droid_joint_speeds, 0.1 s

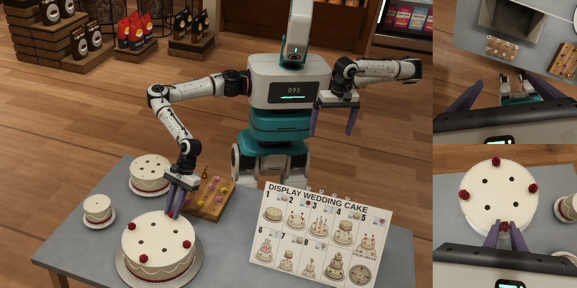R joints 82 78 -92 104 62 -73 74, 487 -503 919, 31 -29 -91, -68 -74 0, 27. L joints 124 29 -90 104 123 -98 78, 363 87 1167, 0 0 -100, 0 -100 0, 128. Torso joints 390. Base. Camera 1524 -502 1979, -80 12 -59, 11 99 4

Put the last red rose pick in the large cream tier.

[0.00, 0.00, 0.00, 0.00, 0.00, 0.00, 0.00, 0.64, 0.00, 0.00, 0.00, 0.00, 0.00, 0.00, 0.00, 0.00, 0.000, 0.000, 0.000, 0.00]
